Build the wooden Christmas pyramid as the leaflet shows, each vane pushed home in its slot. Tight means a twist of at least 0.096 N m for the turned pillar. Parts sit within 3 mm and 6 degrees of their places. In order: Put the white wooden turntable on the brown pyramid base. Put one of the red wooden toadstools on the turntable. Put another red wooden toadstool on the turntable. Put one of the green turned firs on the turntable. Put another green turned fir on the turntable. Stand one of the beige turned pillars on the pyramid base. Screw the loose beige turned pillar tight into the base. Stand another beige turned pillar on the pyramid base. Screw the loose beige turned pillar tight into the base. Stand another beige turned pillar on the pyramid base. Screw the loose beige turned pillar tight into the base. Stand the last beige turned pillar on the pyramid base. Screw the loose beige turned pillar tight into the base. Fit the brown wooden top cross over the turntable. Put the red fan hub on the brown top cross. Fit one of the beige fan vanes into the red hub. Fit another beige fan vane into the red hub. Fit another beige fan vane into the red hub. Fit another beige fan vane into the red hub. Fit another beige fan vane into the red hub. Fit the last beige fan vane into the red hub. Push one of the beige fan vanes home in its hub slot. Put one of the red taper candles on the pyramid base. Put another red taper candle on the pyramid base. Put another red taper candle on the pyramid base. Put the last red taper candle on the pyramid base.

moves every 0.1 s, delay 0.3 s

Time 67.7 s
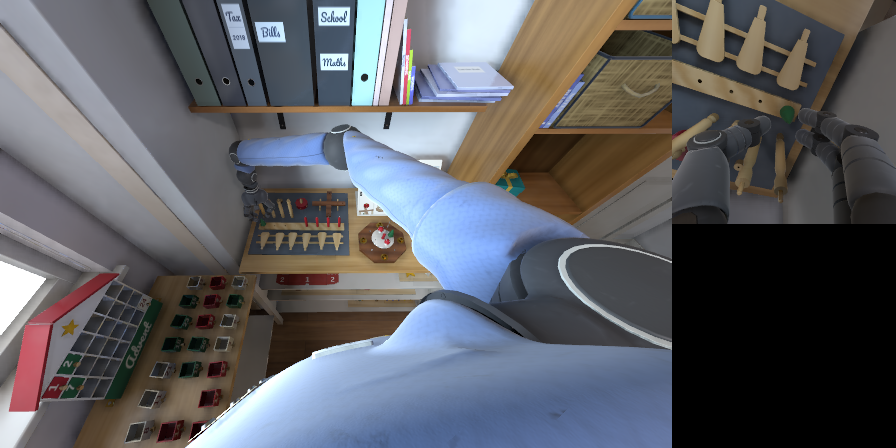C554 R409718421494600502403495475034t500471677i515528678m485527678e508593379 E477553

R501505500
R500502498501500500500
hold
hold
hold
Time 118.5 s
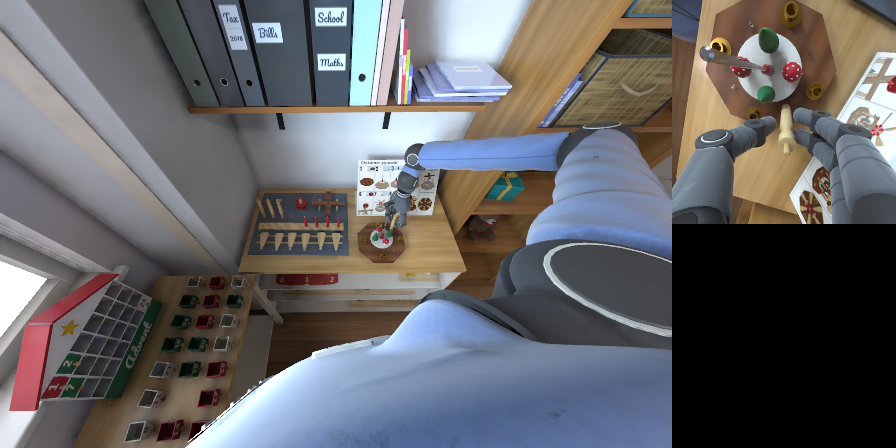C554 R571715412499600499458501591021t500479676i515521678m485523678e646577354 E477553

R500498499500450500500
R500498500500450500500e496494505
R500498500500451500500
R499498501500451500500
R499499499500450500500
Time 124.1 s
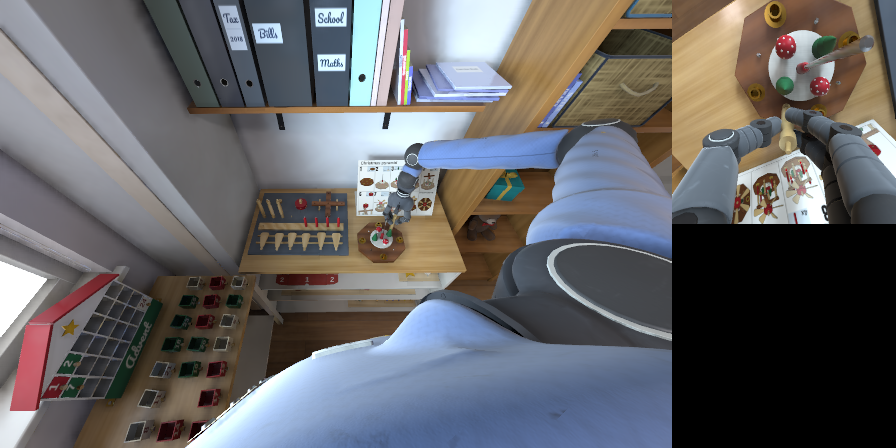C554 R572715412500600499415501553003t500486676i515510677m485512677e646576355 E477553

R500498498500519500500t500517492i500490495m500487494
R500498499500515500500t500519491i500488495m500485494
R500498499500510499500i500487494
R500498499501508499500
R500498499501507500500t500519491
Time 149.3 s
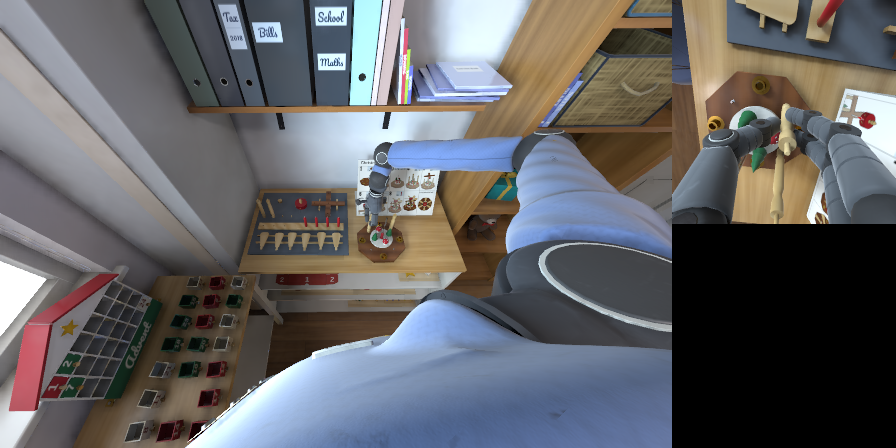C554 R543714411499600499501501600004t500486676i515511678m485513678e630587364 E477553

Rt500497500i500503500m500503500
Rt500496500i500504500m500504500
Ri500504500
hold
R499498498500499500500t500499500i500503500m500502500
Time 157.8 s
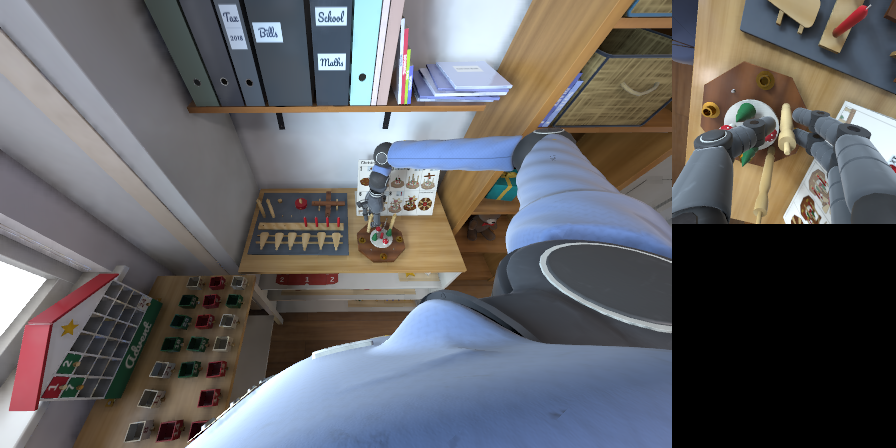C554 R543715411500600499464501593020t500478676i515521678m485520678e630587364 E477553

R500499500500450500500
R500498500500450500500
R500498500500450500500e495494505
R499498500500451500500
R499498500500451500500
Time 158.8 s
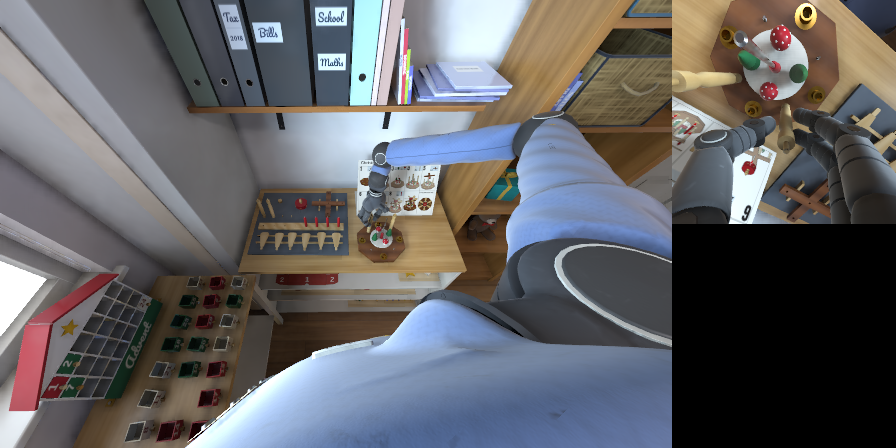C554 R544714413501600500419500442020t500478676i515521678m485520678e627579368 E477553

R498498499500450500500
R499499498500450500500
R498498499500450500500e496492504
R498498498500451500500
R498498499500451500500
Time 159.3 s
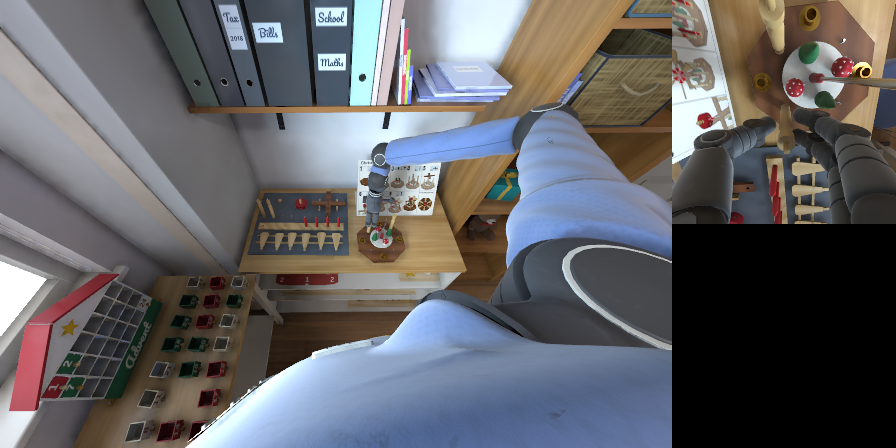C554 R543715413501600500495500400020t500478676i515521678m485520678e626575370 E477553

R499498498500450500500e496491504
R499499498500450500500
R499498498500451500500
R499498497500451500500t500502500i500497500m500498500
R500497498500450500500t500505500i500494500m500496500e497491503
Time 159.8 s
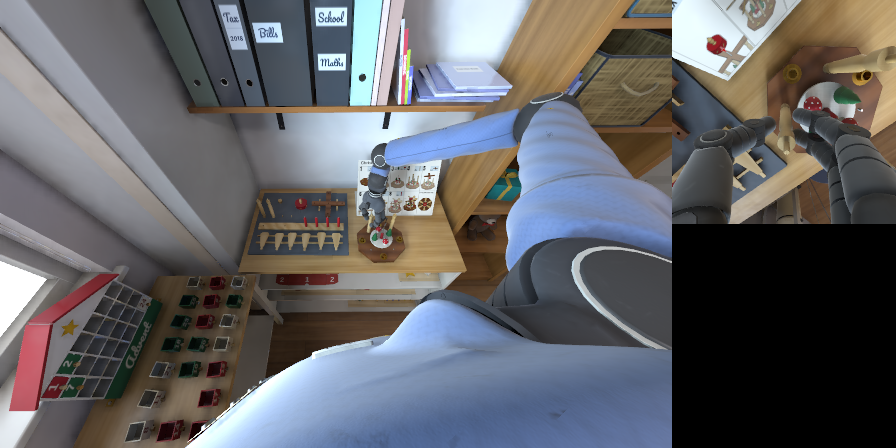C554 R543714412500600501576501435020t500478676i515521678m485520678e624570372 E477553

R500499497499450500500m500496500
R499498498500459500500t500505500i500494500m500496500
R500498498500479500500t500505500i500494500m500495500
R500498499500494500500t500505500i500494500
Rt500500499i500499499m500495500
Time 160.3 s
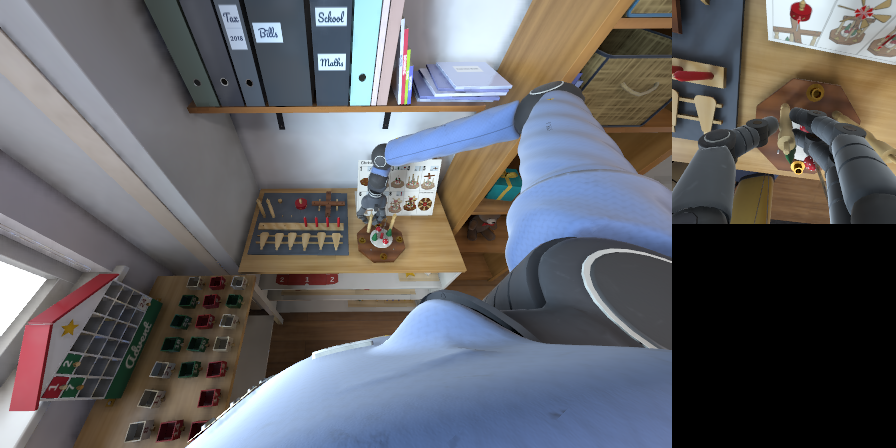C554 R542715412499600501598501519012t500482676i515516678m485517678e622565374 E477553

Rt500502499i500498499m500499500
Rt500506498i500495498m500497499
Rt500511496i500493497m500495497
R499498499500509500500t500514494i500490496m500492496
R499498499500528500500t500516493i500489495m500490495e501504499
R500498500501544500500i500488495m500490496
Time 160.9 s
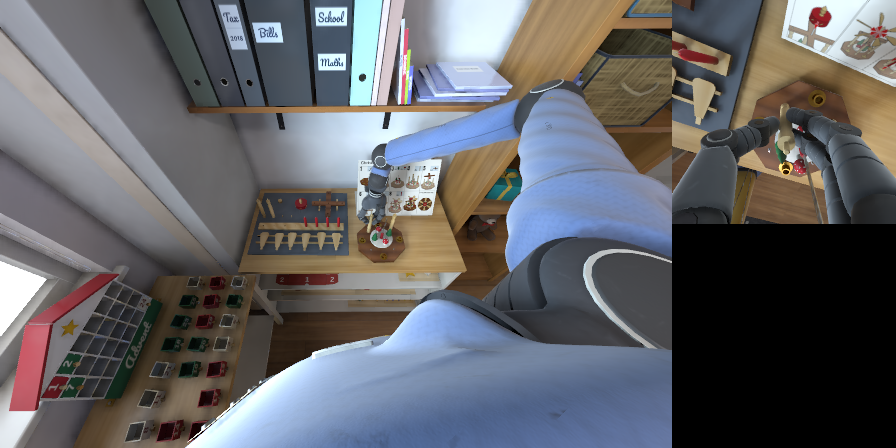C554 R542715412499600501595501530006t500484677i515512678m485513678e622565374 E477553

R500498500501549500500t500516492i500488495m500489495
R500498500500550500500t500518492i500487495m500487495
R500498500500550500500t500520490i500486494m500486494e501509498
R500498499500550500500m500485494
R500498499500549499500
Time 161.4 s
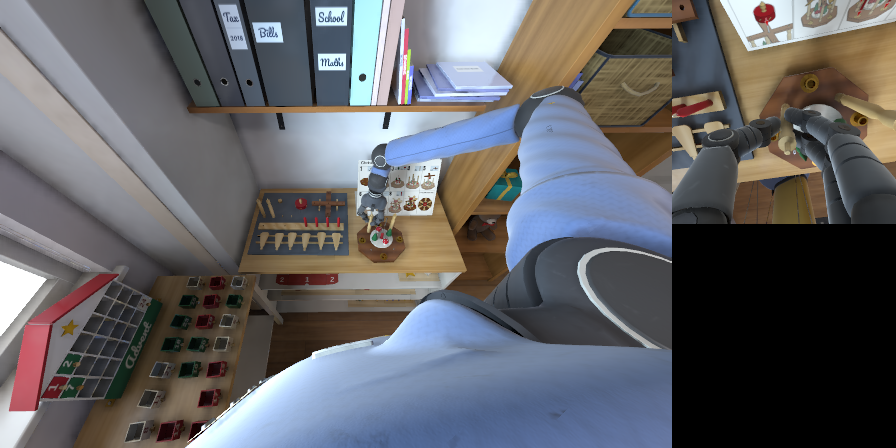C554 R542715412500600501595501468003t500486676i515510677m485512677e624567373 E477553

R501498499500550499500
R501498499501550500500e502510497
R501498499501550500500
R501498499501549500500
R501498498500550500500e502508497
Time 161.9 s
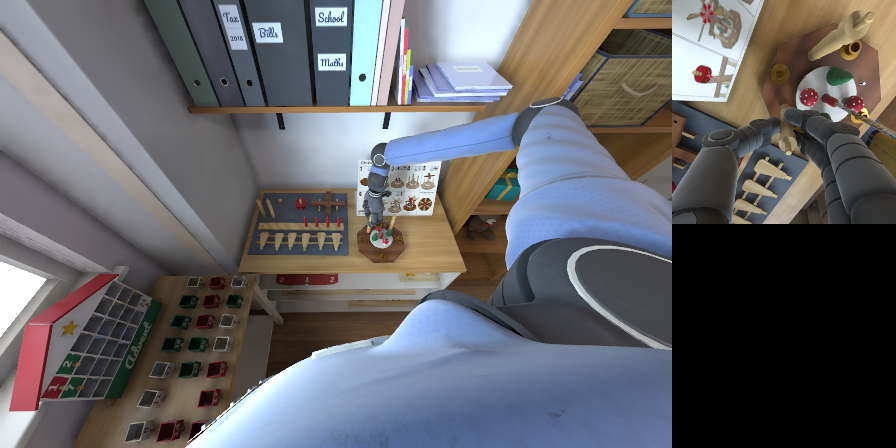C554 R543715413501600500533500405002t500486676i515509677m485512677e625573371 E477553

R500498498500550500500
R500498498500550499500
R500498498501549499500
R500498498501549500500e502507497
R500498497500550500500
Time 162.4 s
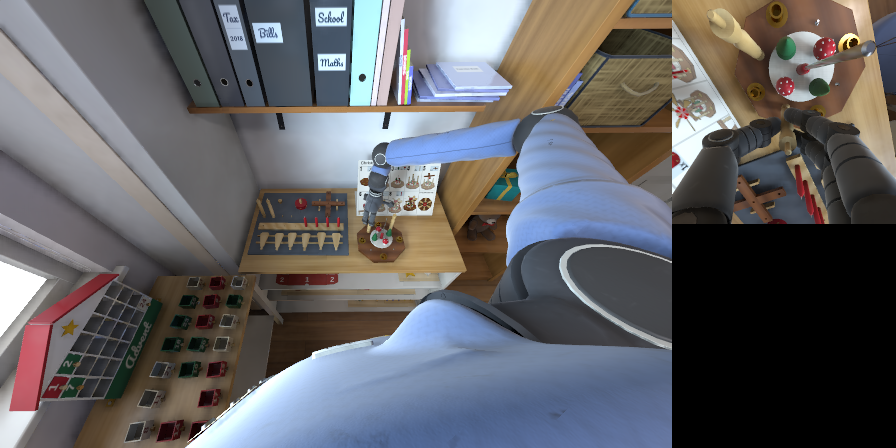C554 R544715413501600500445500416002t500486676i515509677m485512677e627576369 E477553

R500498497500550500500
R500498497500550500500
R499498497501550500500e502507497
R499498497500550499500
R499498498500550499500
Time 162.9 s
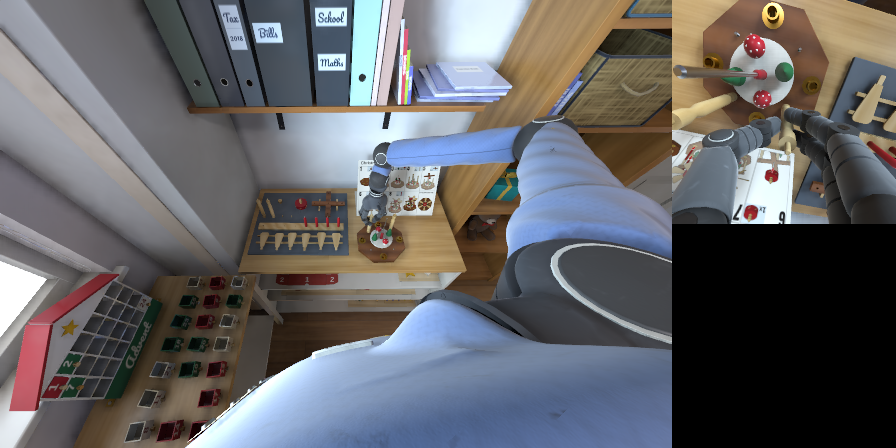C554 R544715412500600499400500491002t500486676i515509677m485512677e628581367 E477553

R498498498500550500500
R498498497501550500500e503506496
R498498498500549500500
R498498498500549500500
R498498498500550500500
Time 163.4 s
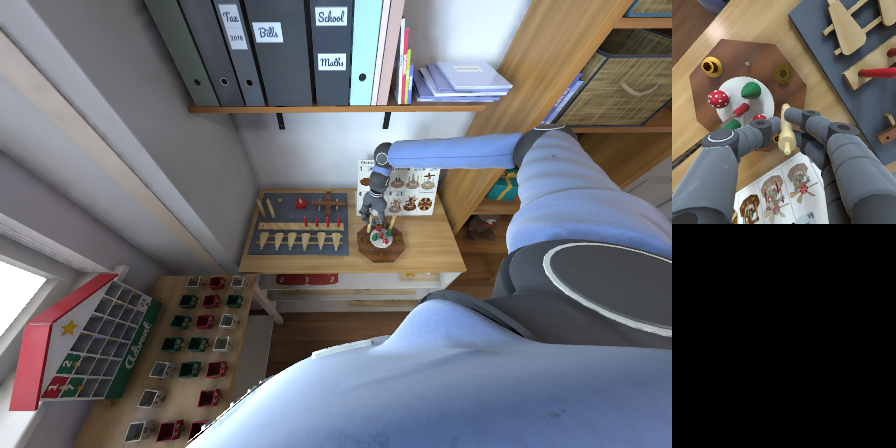C554 R544715411499600499432500574002t500486676i515509677m485512677e630585365 E477553

R498498498500550499500t500519491i500488495e500506498
R499498498500537499500t500509496i500494498m500493497
R499498498500517500500t500499500i500499500m500499500
Rt500498500i500502500m500502500
R500498498500500500500t500497500i500503500m500503500
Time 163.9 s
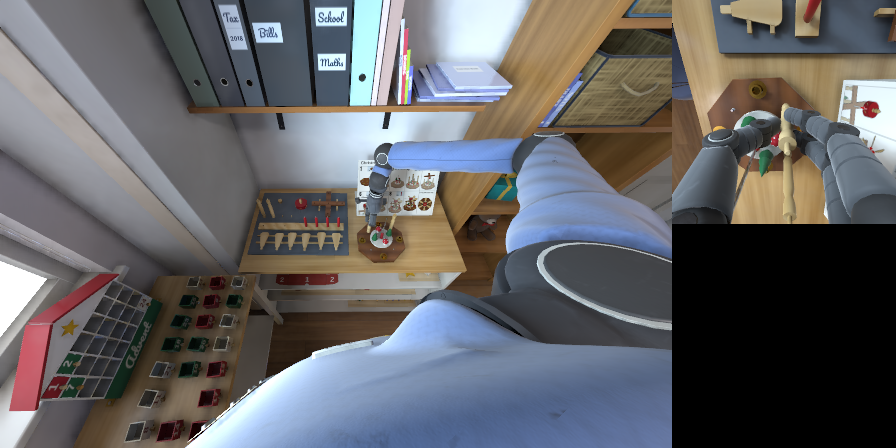C554 R543715411499600500515501599002t500486676i515509677m485512677e631588363 E477553

Rt500497500i500504500m500504500
hold
Rt500499500i500503500
R500499499t500501500
R500499499500488500500t500498500i500508500m500503500
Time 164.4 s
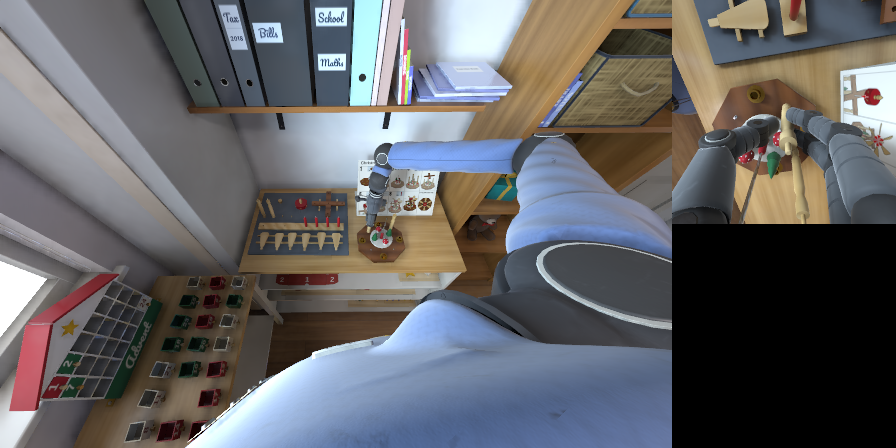C554 R543715411499600500522501597010t500482676i515512678m485516678e631588363 E477553

R500499499500468500500t500497500i500509500
R500498499500455500500i500508500
R500497500500451500500t500498500i500502500e498492504
R501498500500450500500
R501498499500450500500i500498500
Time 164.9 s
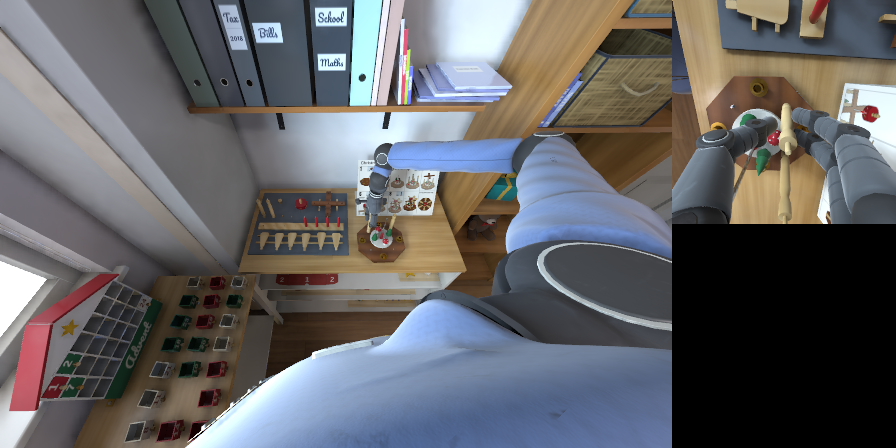C554 R543715411499600499493501600018t500480676i515521678m485519678e631588364 E477553

R500498499500450500500e497494504
R500498500500450500500
R500498500500451500500
R500499500500451500500e497493504
R500498500500450500500
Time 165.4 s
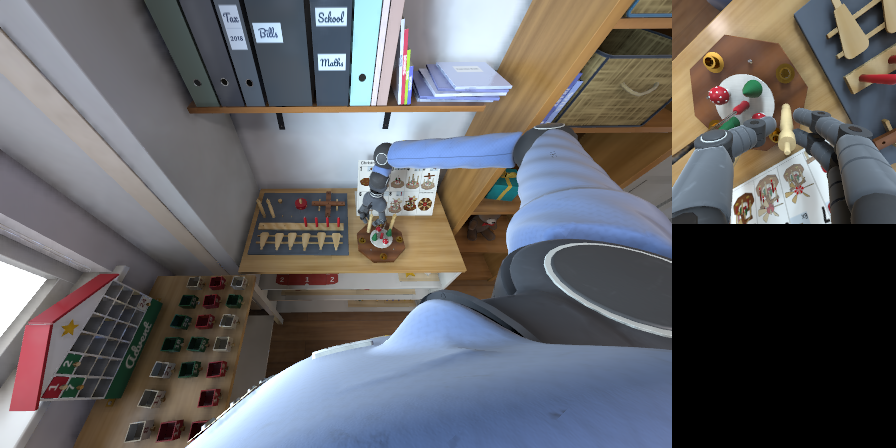C554 R544715412500600499417500555020t500478676i515521678m485520678e630584365 E477553

R500498500500450500500
R499498500500451500500e495494505
R499498500500451500500
R499498500500450500500
R499498500500450500500e496493504
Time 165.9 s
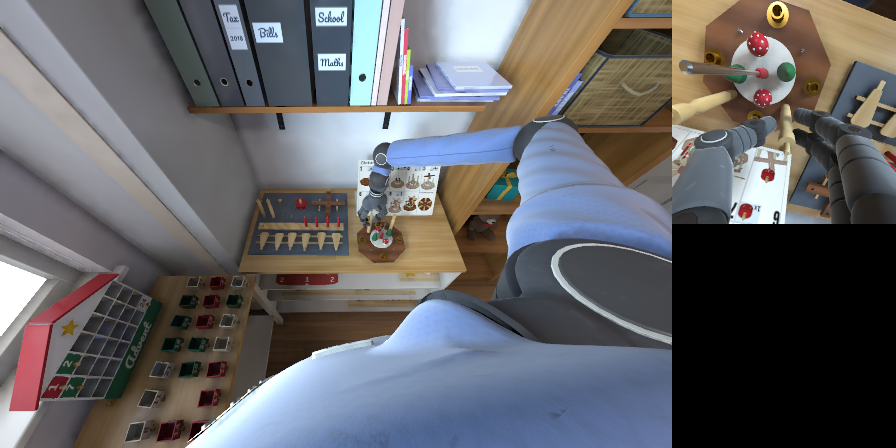C554 R544715412500600499405500468020t500478676i515521678m485520678e628580367 E477553

R498498499500450500500
R498498499500450500500
R499499499500451500500e496493504
R499499499500451500500
R498497499500450500500
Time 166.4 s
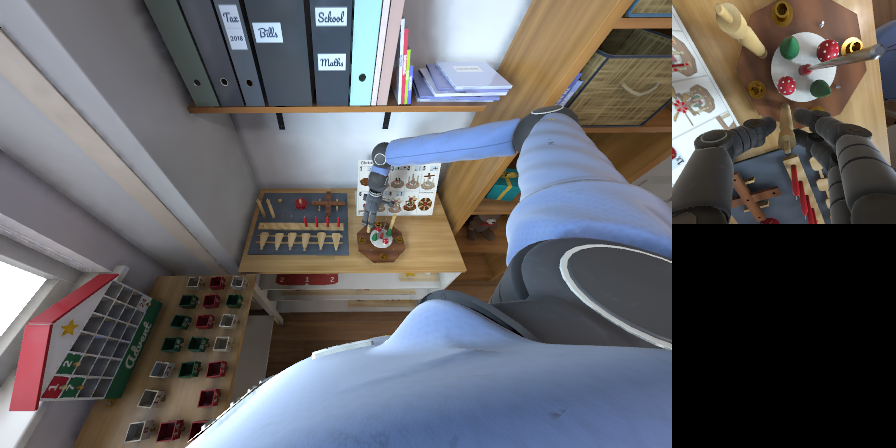C554 R543715413501600500458500409020t500478676i515521678m485520678e626576370 E477553

R498498498500450500500
R498498498500451500500e496491504
R498498498500451500500
R499498498500450500500
R499499497500450500500
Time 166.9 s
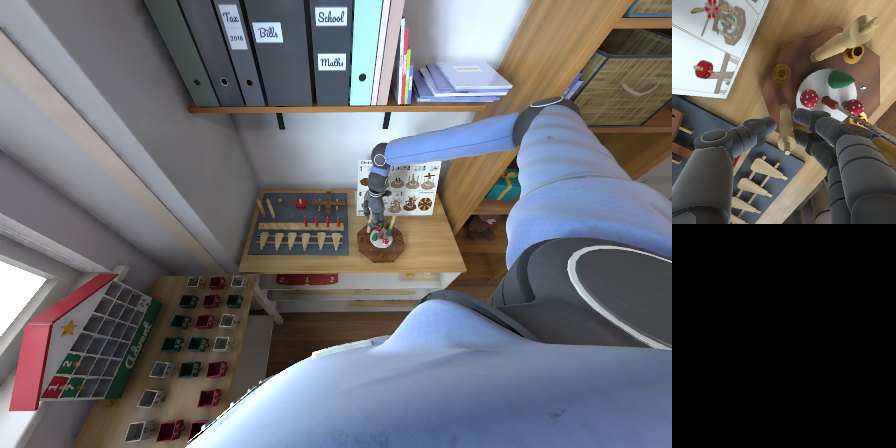C554 R543715413500600501554500416020t500478676i515521678m485520678e625572371 E477553

R499498497500451500500t500504500i500496500m500495500e495492504
R500498498500451500500
R500498498500452500500t500504500i500496500
R500498498500466500500t500504500i500496500m500495500e498494502
Rt500504500i500496500m500495500
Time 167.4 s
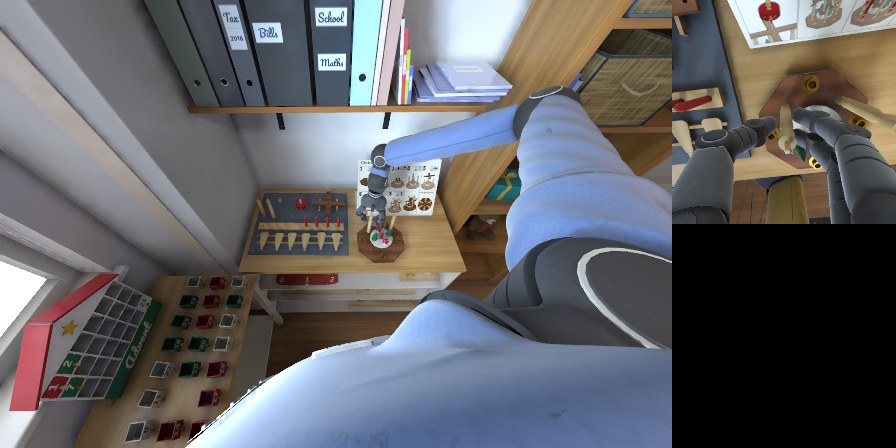C554 R542715412500600501600500490016t500480676i515519678m485518678e623568373 E477553

R500499498500497500500t500499500i500496500m500495500
Rt500499500i500496500m500500499
Ri500496501m500501500
R499498499t500508498i500497499m500495499
Rt500515494i500493496m500489496
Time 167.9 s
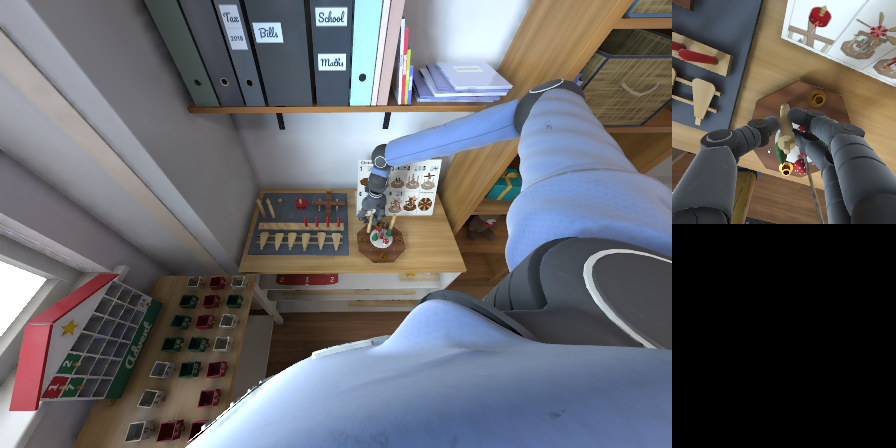C554 R543715412499600501595500530008t500482677i515514678m485513678e622564374 E477553

Ri500493496
R499498499500508500500t500515493i500491495m500489495
R499498500500527500500t500514494i500491496m500490496
R499498500500542500500t500514494i500490496e502507498
R500497500500549500500t500515494m500489496
R500497500501550500500t500517492i500488495m500487495
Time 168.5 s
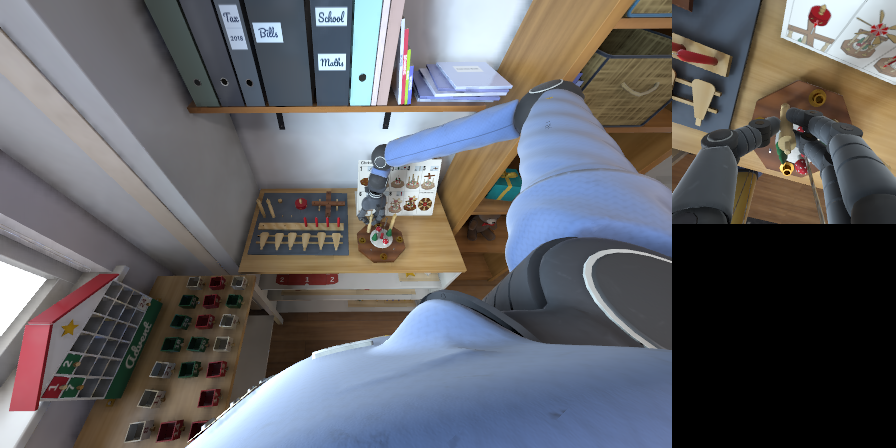C554 R542715412499600501597500526004t500485676i515512677m485511677e622565374 E477553

R500498500501550500500t500519491i500486494m500486494
R500498499500550500500m500485494
R500498499500550500500t500519491i500485494e501509498
R500498499500550499500
R500498499501550499500
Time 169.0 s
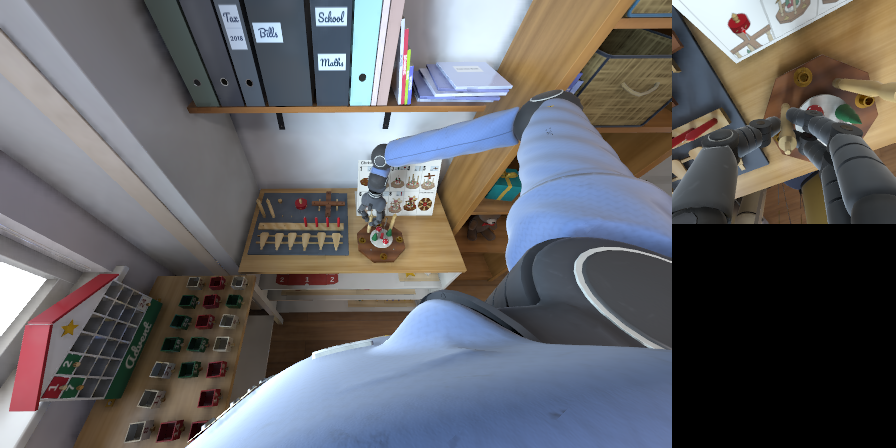C554 R542715412500600501583501445003t500486676i515512677m485510677e624570372 E477553

R500498499501550500500e502509497
R501498499501550500500
R501498498500550500500
R500498498500550500500
R500498498500550500500e502508497
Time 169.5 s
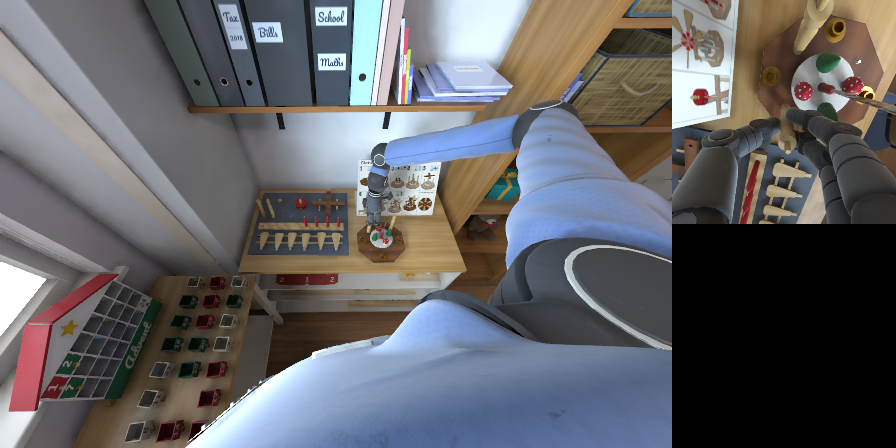C554 R543715413501600501507501400002t500486676i515511677m485509677e625574371 E477553

R500498498500550500500
R500498498500550499500
R500498497500550499500e502507497
R500498497501550500500
R500498497501547500500
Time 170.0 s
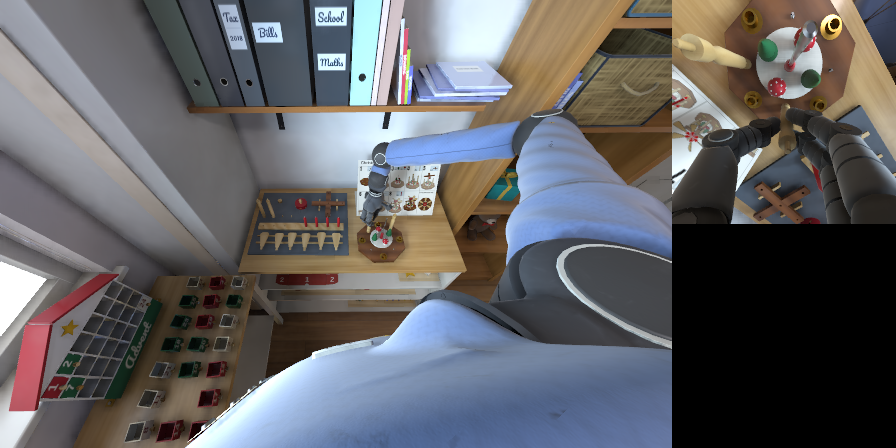C554 R543715413501600499425500434002t500485676i515511677m485509677e627578369 E477553

R499498498500537500500
R499498498500527500500
R499498498500522499500
R499498498500521499500e498501501
R499498498500521500500
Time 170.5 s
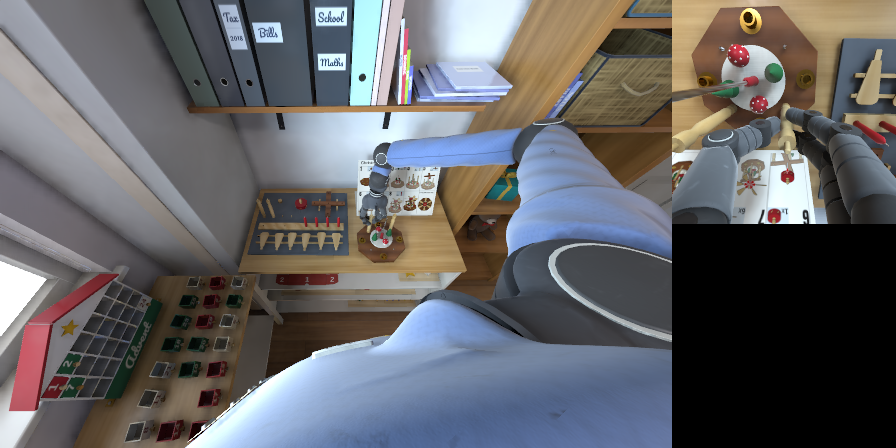C554 R544715412500600499401500511002t500485676i515511677m485509677e629582366 E477553

R499498498500522500500
R499498498500522500500
R499498498500520500500
R499498498500515500500
R499498499500510500500
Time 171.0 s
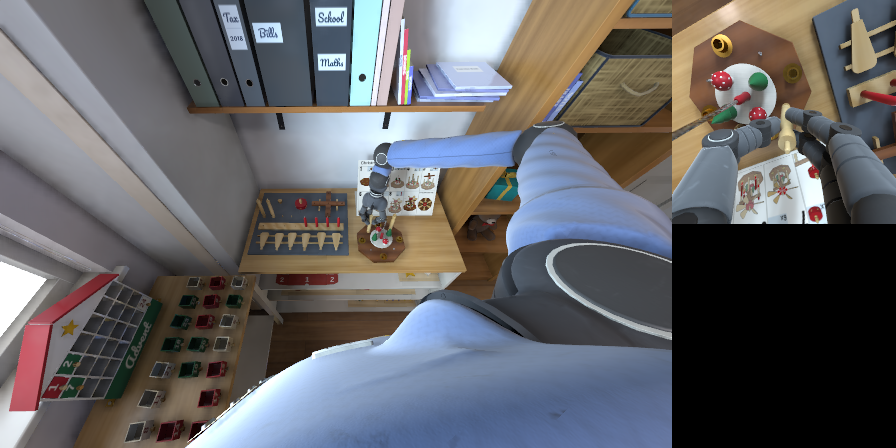C554 R544715412500600499413501549002t500486676i515511677m485509678e629584366 E477553

R499498499500508500500
R500498499500499500500
hold
hold
hold
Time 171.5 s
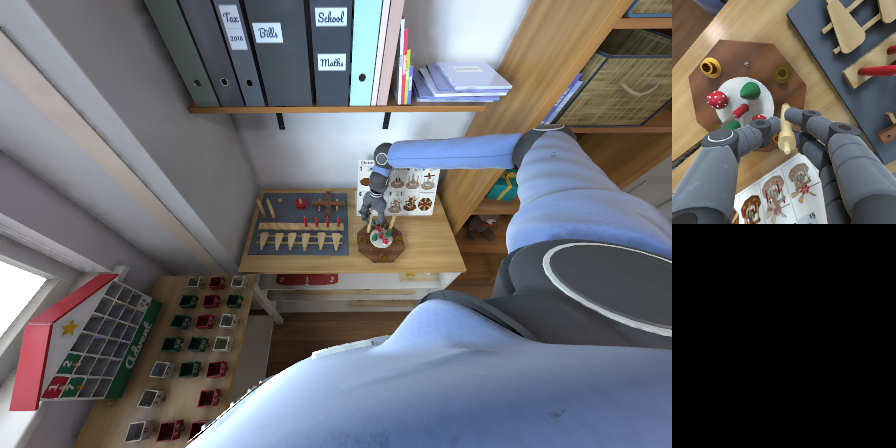C554 R544715412500600499428501569002t500486676i515509677m485509678e630585365 E477553

hold
Ri500488494m500486493
Rt500515493i500492496m500490495
Rt500502498i500503499m500502499
Rt500491500i500512500m500512500
R499498499t500489501i500513501m500514501
Rt500488501i500513501m500514501
Rt500495501i500506501m500507501
Ri500502500m500502500
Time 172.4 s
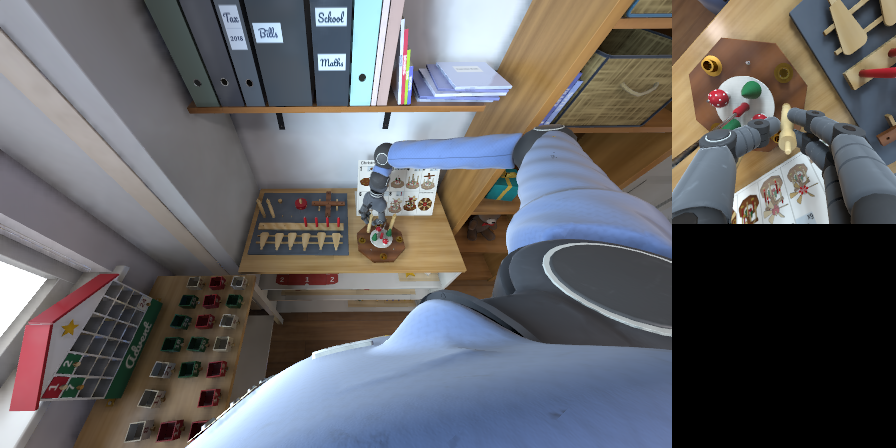C554 R544715412500600499425501567007t500484675i515514677m485513677e630585365 E477553

Rt500499500i500501500m500501500
R500492498
R499483498
R495481496501499500500
R488484493501496500500
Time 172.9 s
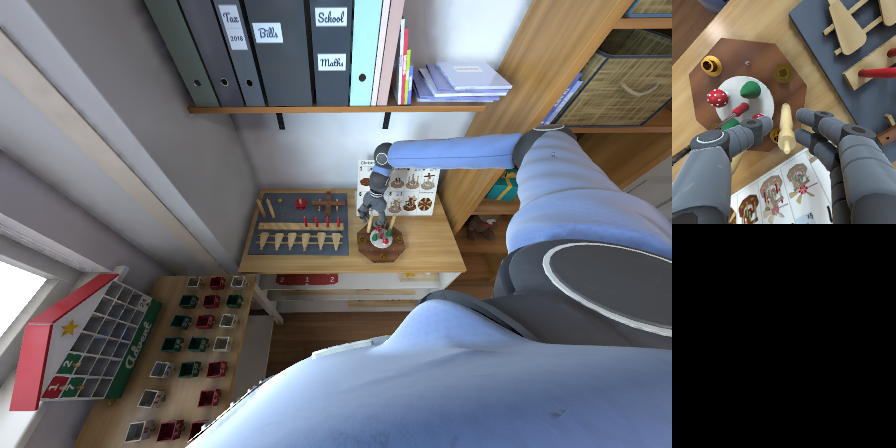C554 R544715412500600499425501567029t500474677i515525678m485525678e630585365 E477553

R474489488501488501500
R459492482501480501500
R448495479501473500500e468505519
R441496479501469499500e459505523
R438497484501467499500e453506524
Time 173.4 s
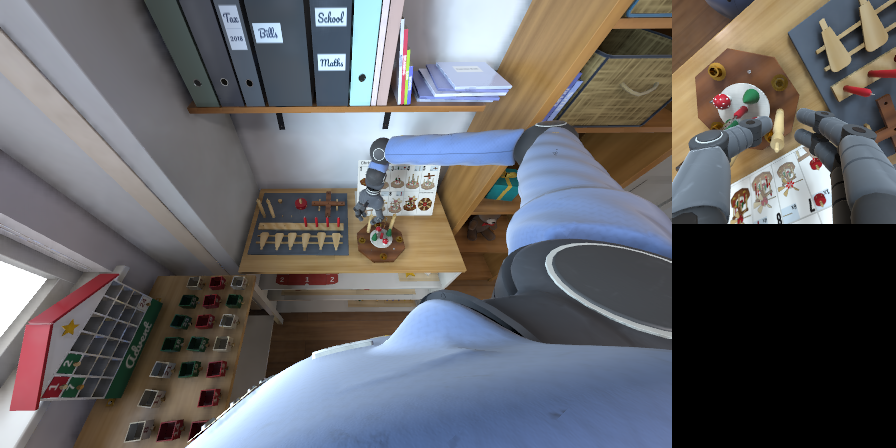C554 R536708408498600500418499557030t500473677i515525678m485526678e629583366 E477553

R439497490501467499500e450506523
R440496497502467499500e448504522
R440494502502467499500e447502520
R440494507502467498500e443500519
R439494513502468498500e441498517
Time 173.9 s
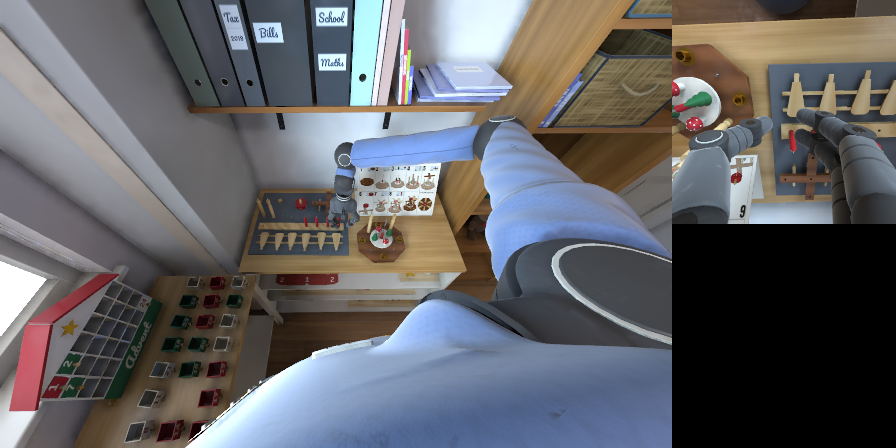C554 R506707401499600502400499503030t500473677i515525678m485526678e608586377 E477553

R438496518502468498500e437496515
R437497523501468498500e435496512
R438500526500469498500e432496509
R439503529499471499500e432497505
R441506532498471500500e430497501
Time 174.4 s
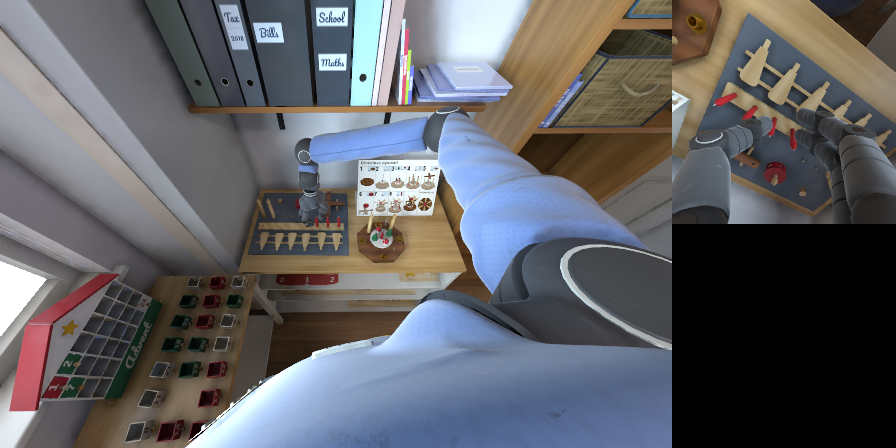C554 R474705408501600505416503446030t500473677i515525678m485526678e577585387 E477553

R444510533498472500500
R447511533499473500500
R452513531499474501500
R460513528499476501500
R468513524500480501500
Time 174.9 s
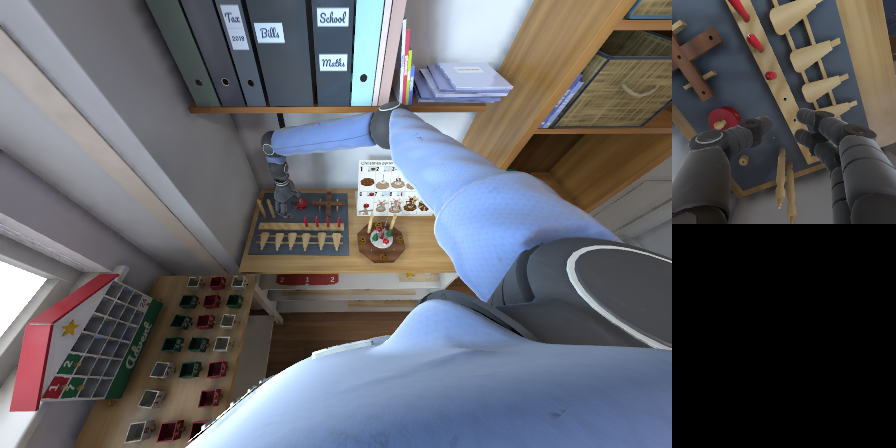C554 R443709425501600500455501411030t500473677i515525678m485526678e540583389 E477553

R476511518501484501500
R483508513501488501500
R489504509501492501500
R494502504501496500500
R498500501501498500500
